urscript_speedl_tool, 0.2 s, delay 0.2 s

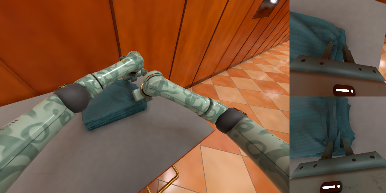R -30 382 375, -32 82 48, 86 4 51, 32. L -102 382 528, -27 85 45, 86 1 50, 32. Base. Head 0 45. Camera 1218, 0 71 71, 100 0 0

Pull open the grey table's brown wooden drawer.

speedl(in_tool([0.025, 0.015, -0.037, -0.12, -0.05, 0.00]), a=5) # right
rq_move(180) # right
speedl(in_tool([0.023, 0.014, -0.037, -0.12, -0.07, 0.02]), a=5) # left
rq_move(180) # left
set_base([0.000, 0.000, 0.00])
set_head([0.00, 0.00])
